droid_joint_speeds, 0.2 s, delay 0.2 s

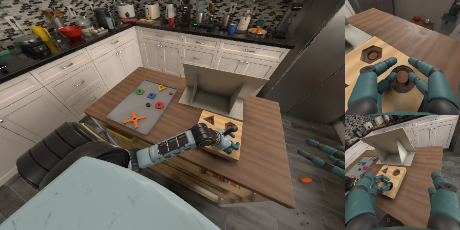R joints -15 60 26 133 -91 55 -87, 463 -240 1113, 64 60 -47, 53 -80 -29, 112, tips 19 -66 131, 19 66 131, -19 66 131, -19 -66 131. L joints 7 9 -37 115 14 -61 88, 476 -46 928, 59 -55 -59, -68 -73 0, 21, tips 19 19 131, 19 -18 131, -19 -19 131, -19 19 131. Torso joints 739. Base. Head 35 51. Camera 115 42 1433, 51 36 -78, 57 -82 0

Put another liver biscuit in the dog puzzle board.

[0.00, 0.00, 0.00, 0.00, 0.00, 0.00, 0.00, 0.00, 0.000, 0.000, 0.000, 0.000, 0.000, 0.000, 0.000, 0.000, 0.000, 0.000, 0.000, 0.000, 0.00, 0.00, 0.00, 0.00, 0.00, 0.00, 0.00, 0.68, 0.000, 0.000, 0.000, 0.000, -0.005, 0.000, 0.000, -0.015, 0.001, 0.000, 0.017, -0.001, 0.000, 0.000, 0.000, 0.00, 0.00, 0.00]
